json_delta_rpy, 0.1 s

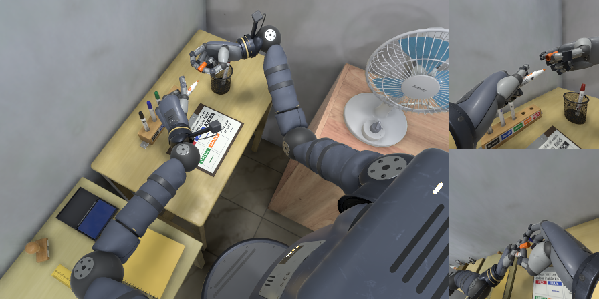R 596 -237 249, -19 97 -17, 98 18 -7, 1, tips 17 35 106, 21 57 109, 7 45 63, -10 42 56, -22 42 51. L 614 -183 163, 44 -64 -63, -82 0 -58, 0, tips 62 -95 82, 22 -44 67, 4 -47 63, -13 -44 55, -29 -45 53. Base. Camera 192 112 869, 28 -34 -90, -72 -70 4

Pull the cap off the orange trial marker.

{"right": {"grip": 0.00}, "left": {"position": {"x": -4.6, "y": 1.2, "z": -9.3}, "rotation": {"roll": 3.7, "pitch": -0.9, "yaw": -1.3}}}
